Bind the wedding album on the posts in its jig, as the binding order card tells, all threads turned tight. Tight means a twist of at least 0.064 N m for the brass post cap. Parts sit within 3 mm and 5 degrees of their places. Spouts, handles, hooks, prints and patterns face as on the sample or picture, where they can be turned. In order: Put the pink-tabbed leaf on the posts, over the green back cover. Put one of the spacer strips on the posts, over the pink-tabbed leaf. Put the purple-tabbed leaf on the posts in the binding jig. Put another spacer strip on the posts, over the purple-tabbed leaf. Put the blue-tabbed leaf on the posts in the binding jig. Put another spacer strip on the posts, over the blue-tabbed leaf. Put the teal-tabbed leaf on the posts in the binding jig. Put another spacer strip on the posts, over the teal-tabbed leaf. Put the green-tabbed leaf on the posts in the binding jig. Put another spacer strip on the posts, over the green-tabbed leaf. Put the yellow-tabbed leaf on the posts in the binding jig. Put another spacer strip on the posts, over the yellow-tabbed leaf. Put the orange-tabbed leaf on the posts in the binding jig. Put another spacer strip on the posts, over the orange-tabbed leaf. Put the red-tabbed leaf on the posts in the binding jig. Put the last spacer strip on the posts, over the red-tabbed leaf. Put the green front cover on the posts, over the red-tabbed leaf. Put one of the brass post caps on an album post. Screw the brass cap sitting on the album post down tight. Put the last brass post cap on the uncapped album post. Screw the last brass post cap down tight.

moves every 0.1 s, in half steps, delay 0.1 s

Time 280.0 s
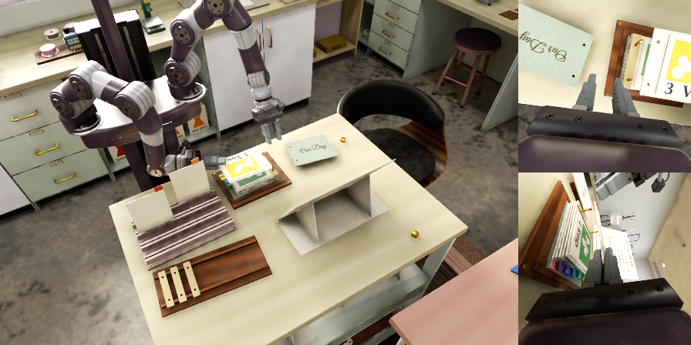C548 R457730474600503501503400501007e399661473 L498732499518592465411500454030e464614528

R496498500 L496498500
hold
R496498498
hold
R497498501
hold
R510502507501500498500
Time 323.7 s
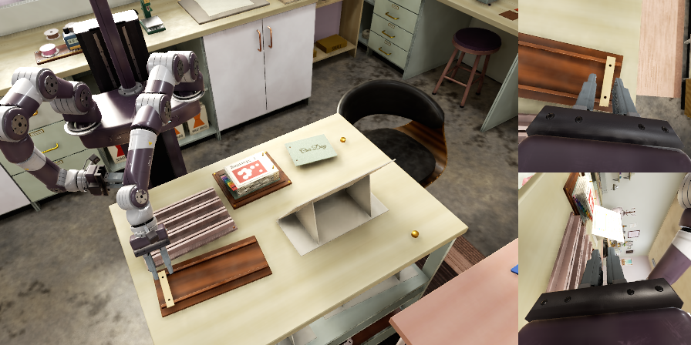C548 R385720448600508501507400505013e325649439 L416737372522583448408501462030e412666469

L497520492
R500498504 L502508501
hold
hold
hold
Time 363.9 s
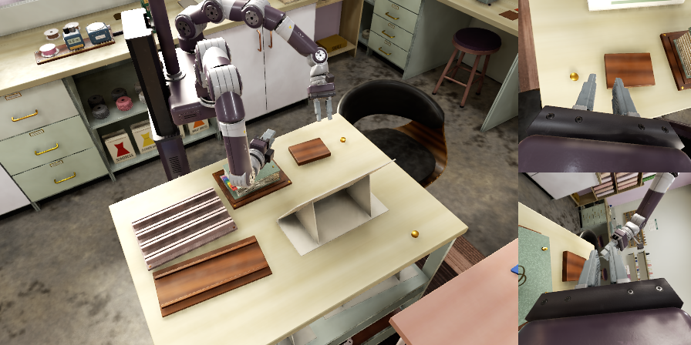C548 R501714491539513591511401510020e465644464 L550731526508574433401499487030e488653588

B537508531
B523505520
B510501508
B510497503
B520492504
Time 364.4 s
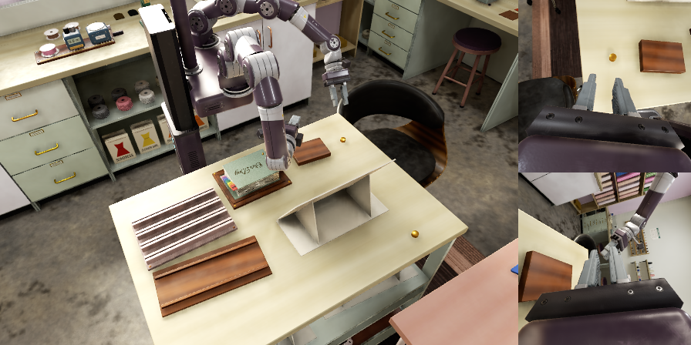C548 R519714505531513594510401510020e489644477 L565730544514574434402500479030e500653603

B535487509
B547483512
B555480514
B559479515
B559479515
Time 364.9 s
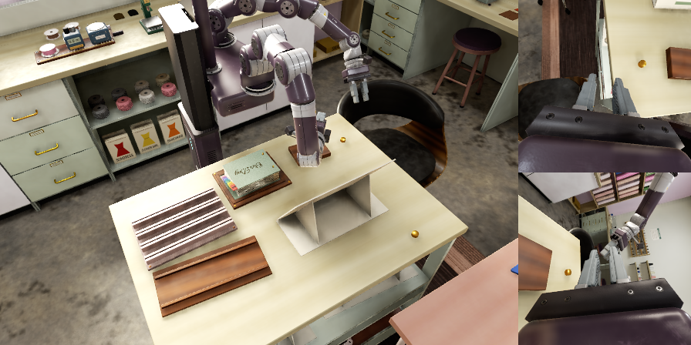C548 R546714509528513595510401511020e513644480 L590731550516574435403500476030e520654606

B555480514
B549482512
B539486510
B527490507
B513495504
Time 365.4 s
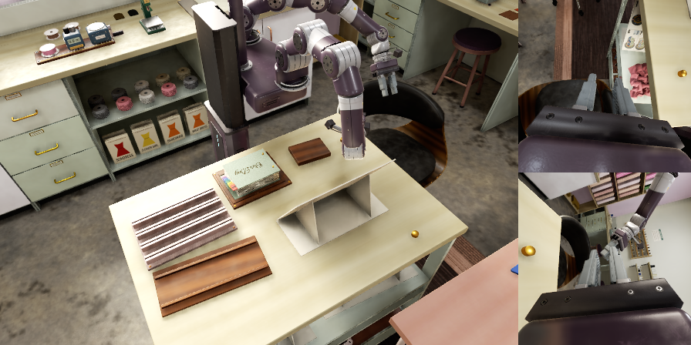C548 R576714515523513596510401511020e546644485 L618731558519574436404499471030e547653612

hold
hold
hold
hold
hold
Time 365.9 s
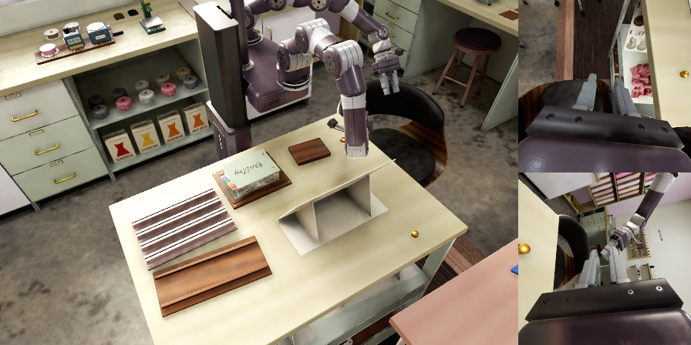C548 R576713516523513596509401511020e550644486 L618730559520574436404500471030e550653613

hold
hold
hold
R501504487494500499521
R511510476486498498500
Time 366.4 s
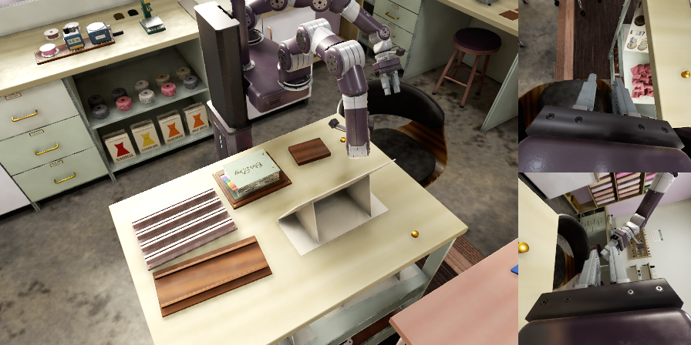C548 R577714516523513596509401512022e550644486 L619730559519574436404500471030e550653613

R514512473476498496500
R512514479469498495500
R510514483464498493500
R512514483461498494500
R511514485461498494500
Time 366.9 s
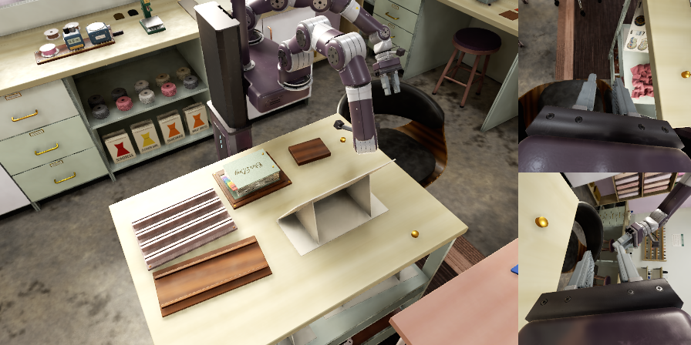C548 R581718509522539589504408539041e551637490 L619730559519574436404500471030e550653613

R511514485459496493500
R510512487459496493500
R510510487459498493500
R508510488461498494500
R508510486461498494500
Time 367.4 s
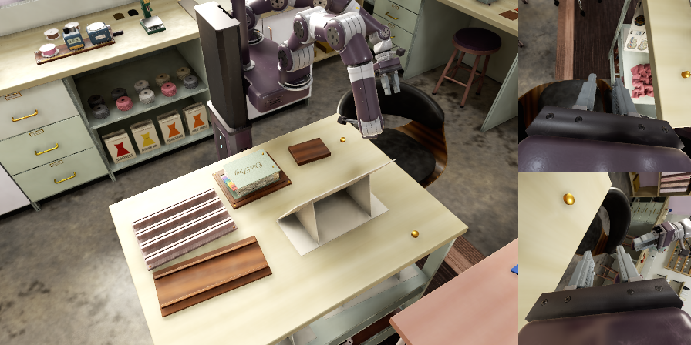C548 R585722505523567571498427569041e550627498 L619730559519574436404500471030e550653613

R508508486459496493500
R510508487459496495500
R509508489460498495500
R509506489461498494500
R508504486461496494500
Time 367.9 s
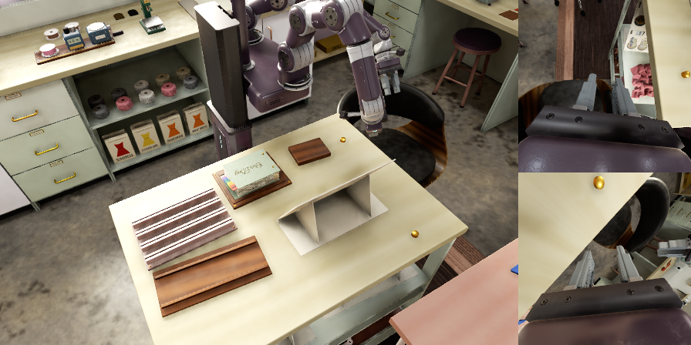C548 R587724502526585547494453588041e549620506 L619730559519574436404500471030e550653613

R509504484459496493500
R509506484459496493500
R509504484461496494500
R510504483462494496500
R512502479460494495500
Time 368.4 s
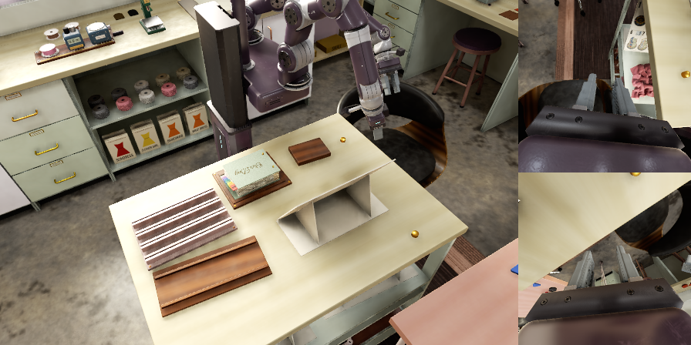C548 R591726497529595512488491599041e548614518 L619730559519574436404500471030e550653613

R511502476460492497500
R511502474461492498500
R513500471462490501500
R512500468462488501500
R512500464463486503500
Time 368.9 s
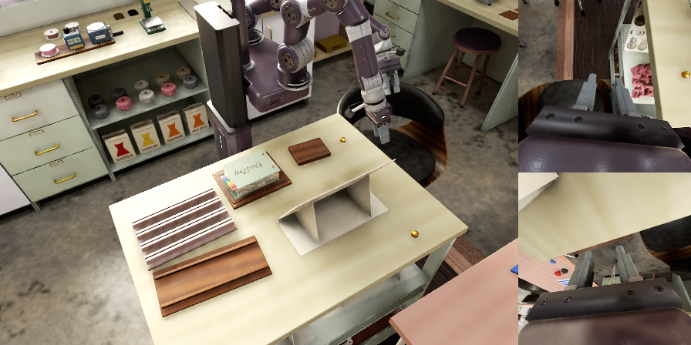C548 R594727491530594484480522596041e549614523 L619730559519574436404500471030e550653613

R512498459464484506500
R512498453465482509500
R513498447466480511500
R511498441470480517500
R510498439473478521500
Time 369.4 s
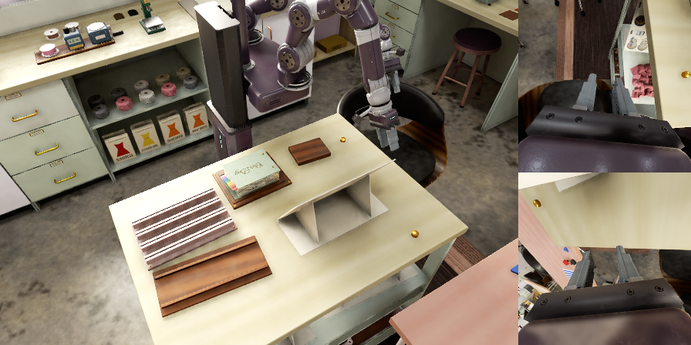C548 R598727478528588461463547580041e556615521 L619730559519574436404500471030e550653613

R508498433477478523500
R508496427480478524500
R507496424483478528500
R507496424487478529500
R507496426491478531500
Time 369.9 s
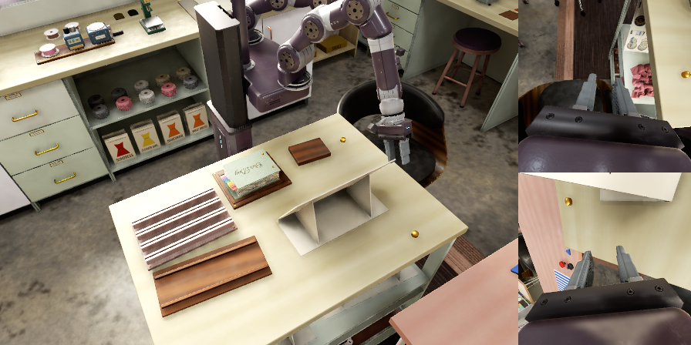C548 R601727460517585450437548561041e564618512 L619730559519574436404500471030e550653613

R506496424490478533500
R505498425491480531500
R504500427493480530500
R504502427493480530500
R504502427491480529500
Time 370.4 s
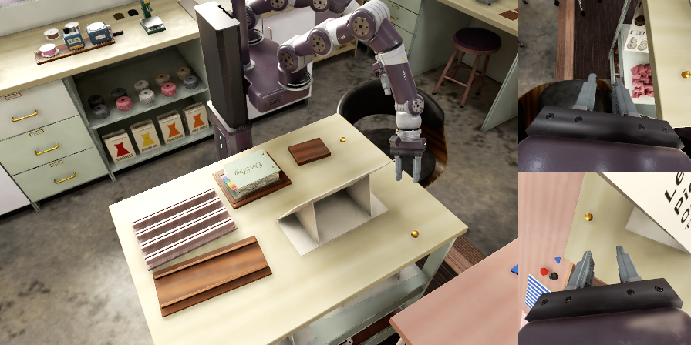C548 R603728441502584446416530544041e568626504 L619730559519574436404500471030e550653613

R504506427491482529500
R504512427492482527500
R504520427491482525500
R503524429492484523500
R500534432494486519500
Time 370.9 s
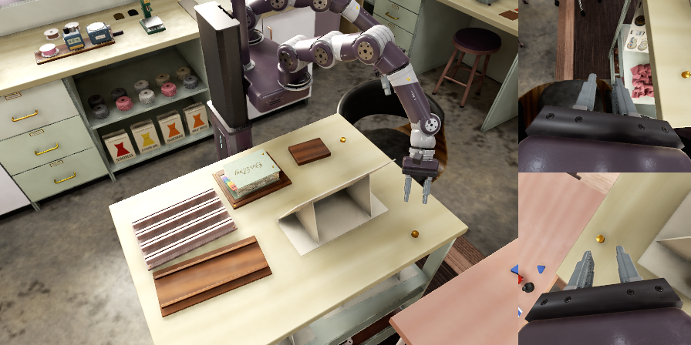C548 R604732422490580441405509528041e572640496 L619730559519574436404500471030e550653613

R497544442493490515500
R497544457494494508500
R497536472497496503500
R497520488
R497506497
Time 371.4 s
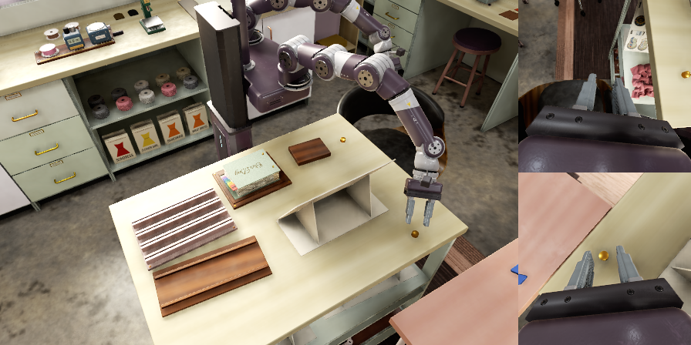C548 R604743411485577438402499522041e574658490 L619730559519574436404500471030e550653613

hold
hold
hold
R499502497
R498504495
R496506494
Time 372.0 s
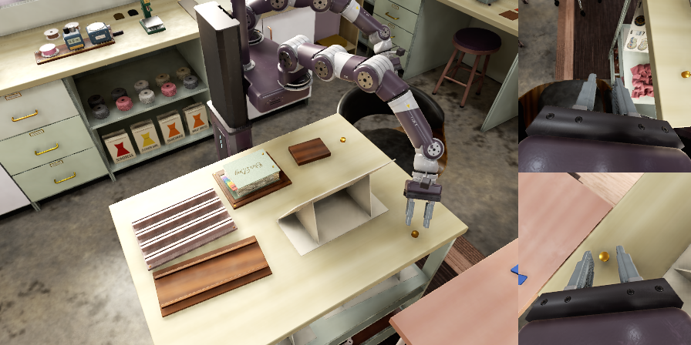C548 R604743410486577438402500522041e574660489 L619730559519574436404500471030e550653613

R496506494
R498506495
R498506495
R498506495
R498506495
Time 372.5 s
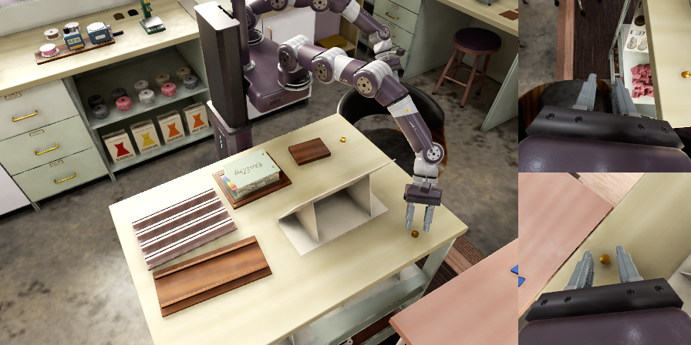C548 R604746408486577438402500522041e573663488 L619730559519574436404500471030e550653613

R497508497
R497508497
R496508498
R496510500
R496510500
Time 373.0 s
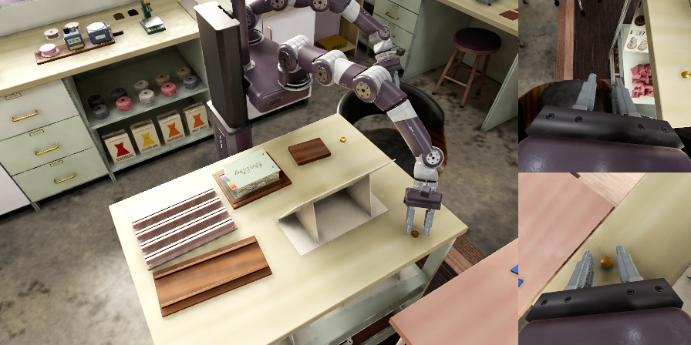C548 R604749407486577438402500522041e573668487 L619730559519574436404500471030e550653613

R497508501
R497508501
R497510503
R497510503
R497498503
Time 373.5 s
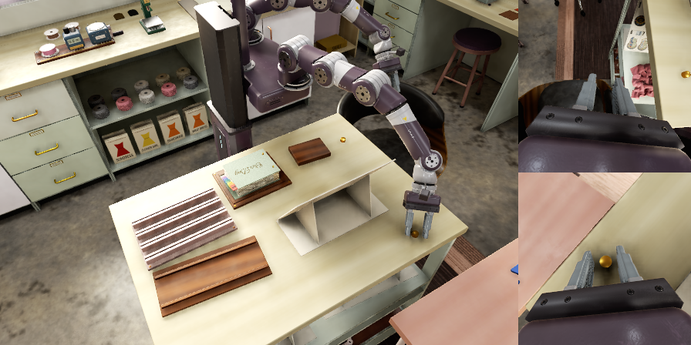C548 R604752407486577437402500522040e573670487 L619730559519574436404500471030e550653613

hold
hold
hold
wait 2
R497494501
R497492501
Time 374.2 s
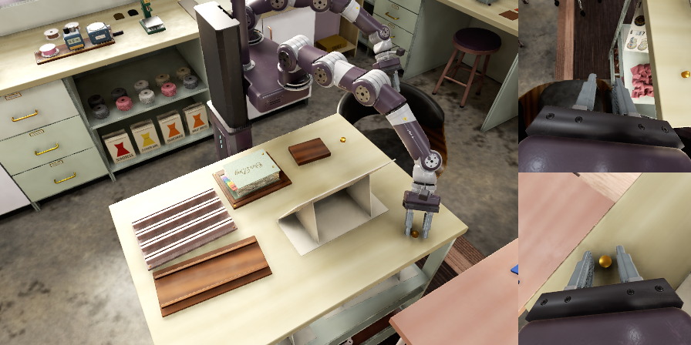C548 R604752407486577437402500522040e573670487 L619730559519574436404500471030e550653613

hold
hold
hold
hold
R497496503
hold
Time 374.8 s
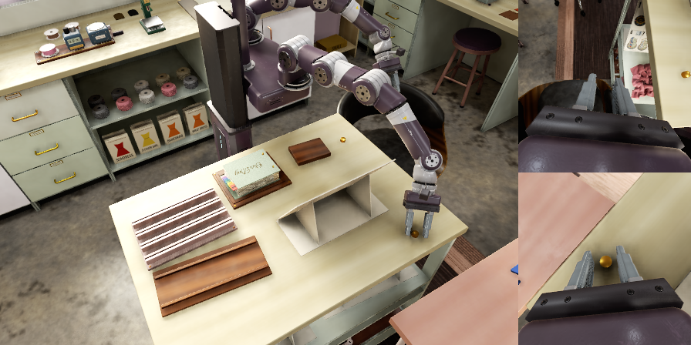C548 R604751407486577437402500522041e573670487 L619730559519574436404500471030e550653613

R495496502
hold
hold
hold
R497498503500500500460
hold
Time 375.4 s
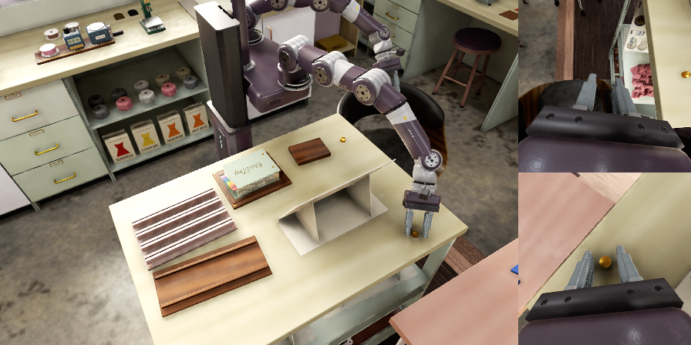C548 R604751407486577437402500522041e573669487 L619730559519574436404500471030e550653613

hold
hold
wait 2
R497476501
R497452503
R497424503
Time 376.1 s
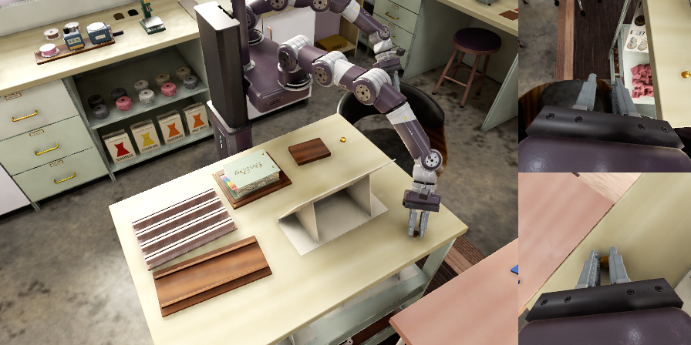C548 R604750407486577437402500522019e573668487 L619730559519574436404500471030e550653613

R493410506
R490398507500502500500
R485390509
R479390513500504500500
R473390516
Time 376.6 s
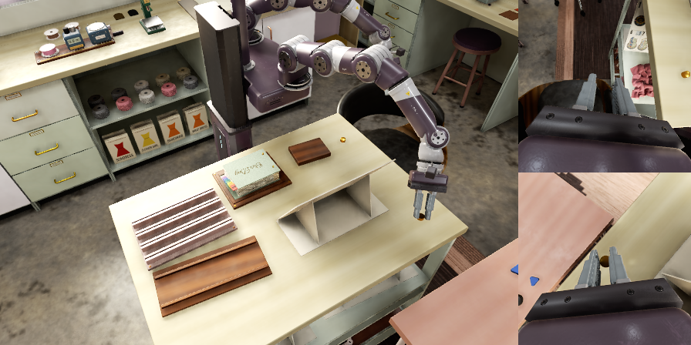C548 R603727408486577437402500522019e571649490 L619730559519574436404500471030e550653613

R463392523502506501500
R454398530503508499500
R443410540503510499500
R432424549500512500500
R420440556500512500500
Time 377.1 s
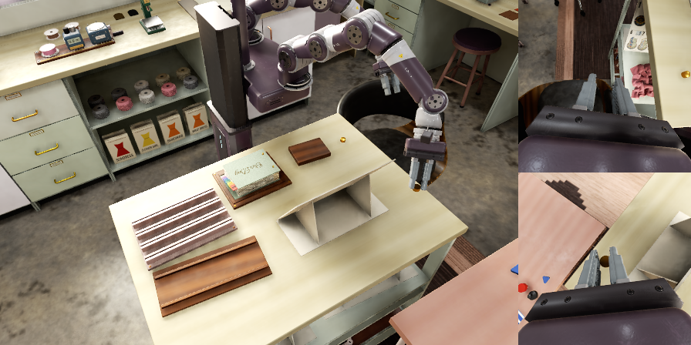C548 R593701414484577438404501527019e562626498 L619730559519574436404500471030e550653613

R411456561502514501500
R406474563504516502500
R405488565503518499500
R405502565502516501500
R405516565502516501500
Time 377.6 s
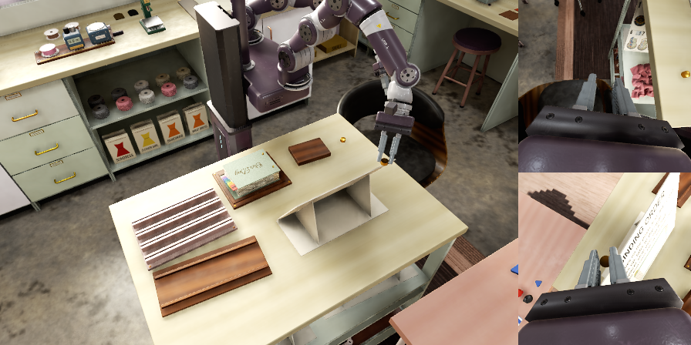C548 R570691432477577441408502540019e547607513 L619730559519574436404500471030e550653613

R409534562502518501500
R416550557502518501500
R424564547501516503500
R430576543501514503500
R438582540499512502500
